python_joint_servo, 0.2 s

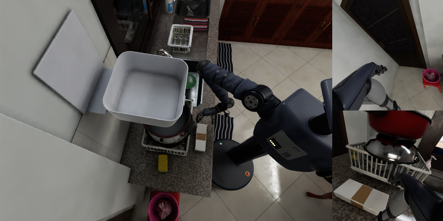R joints 20 78 -125 124 124 85 -2, 161 -362 960, 37 23 -90, 71 -70 11, 96, tips 15 -10 124, 21 103 125, 4 104 125, -12 104 122, -28 103 103. L joints 144 32 -98 64 103 -97 32, 537 225 1661, 0 0 -100, -100 0 0, 96, tips 15 12 123, 21 -106 124, 4 -106 125, -13 -107 122, -28 -104 102. Torso joints 924. Camera 603 -151 2105, -21 -36 -91, -81 58 -4
right.servo_j([0.343, 1.362, -2.177, 2.169, 2.161, 1.481, -0.027])
right.gripper.move(0.096)
right.move_thumb(0.015, -0.010, 0.124)
right.move_index(0.021, 0.103, 0.125)
right.move_middle(0.004, 0.104, 0.125)
right.move_ring(-0.012, 0.104, 0.122)
right.move_little(-0.028, 0.103, 0.103)
left.servo_j([2.518, 0.564, -1.715, 1.120, 1.793, -1.699, 0.553])
left.gripper.move(0.096)
left.move_thumb(0.015, 0.012, 0.123)
left.move_index(0.021, -0.106, 0.124)
left.move_middle(0.004, -0.106, 0.125)
left.move_ring(-0.013, -0.107, 0.122)
left.move_little(-0.028, -0.104, 0.102)
torso.move(0.924)

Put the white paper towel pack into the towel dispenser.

right.servo_j([0.347, 1.324, -2.159, 2.136, 2.198, 1.478, -0.024])
left.servo_j([2.516, 0.562, -1.716, 1.116, 1.792, -1.698, 0.551])
